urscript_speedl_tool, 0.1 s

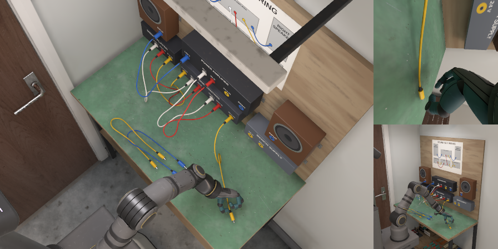R 156 1557 326, 20 73 -65, 96 0 29, 9, tips 14 24 91, 14 55 92, 6 37 62. Base. Camera 1593, 0 92 39, 100 0 0

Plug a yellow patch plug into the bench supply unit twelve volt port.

speedl(in_tool([0.046, -0.002, 0.047, 0.00, 0.00, 0.00]), a=5)
rq_move(225)
set_thumb([0.000, 0.000, 0.000])
set_index([0.000, 0.000, 0.000])
set_middle([0.000, 0.000, 0.000])
set_base([0.000, 0.000, 0.00])
